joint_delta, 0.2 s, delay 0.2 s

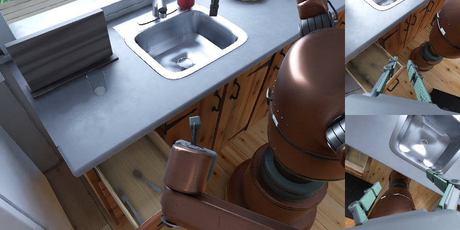R joints 154 71 -116 89 -45 101 -140, 479 -199 1221, 0 0 -100, 0 -100 0, 138. L joints 131 98 -124 100 -32 77 -94, 493 282 1045, -9 -59 -80, -96 25 -7, 34. Torso joints 270. Camera 521 662 1693, 7 -61 -79, -99 -11 0

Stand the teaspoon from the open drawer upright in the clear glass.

R508496486499506497495500 L374516490543619286683500
